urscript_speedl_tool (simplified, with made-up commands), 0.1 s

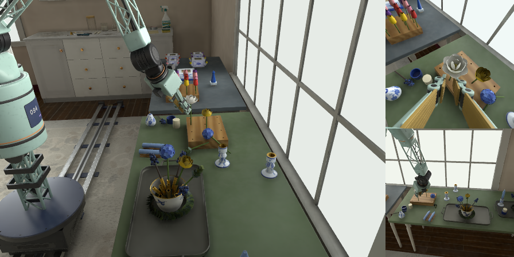R -53 546 1196, 38 82 43, 75 0 -66, 20. Base. Camera 689, -1 48 88, 100 3 0

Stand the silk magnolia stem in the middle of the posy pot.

speedl(in_tool([-0.001, 0.012, 0.061, -0.02, 0.00, 0.04]), a=5)
rq_move(226)
set_base([0.000, 0.000, 0.00])
